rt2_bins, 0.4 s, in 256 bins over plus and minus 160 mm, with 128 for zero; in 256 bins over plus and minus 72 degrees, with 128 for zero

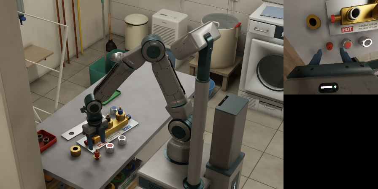R 392 208 89, -1 -1 -100, -21 -98 1, 60. Base. Camera -637 1404 1387, 46 -70 -55, -84 -55 0

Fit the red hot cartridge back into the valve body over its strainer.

0 128 130 127 128 128 129 115 128 128 128
